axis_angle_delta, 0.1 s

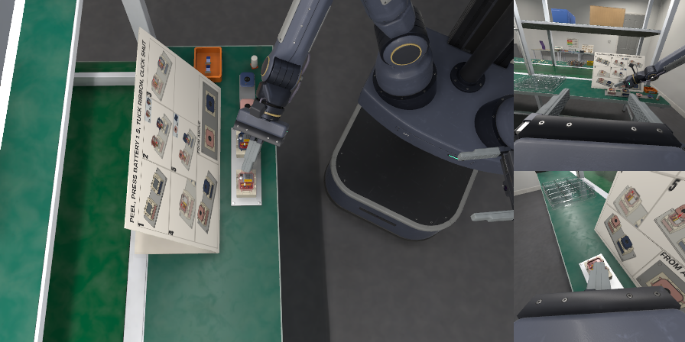R 490 -379 73, 82 6 -57, 8 -100 1, 0. L 379 44 237, 52 -85 -7, -85 -52 -2, 110. Base. Camera 827 -190 1134, -30 -15 -94, -46 89 1

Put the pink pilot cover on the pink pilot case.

right position: -1.8 -0.9 0.1; rotation: 0.15 0.15 0.98 2.6
left position: 0.0 0.0 0.0; rotation: -0.19 -0.74 0.64 0.1
base: 0.0 0.0 0.0
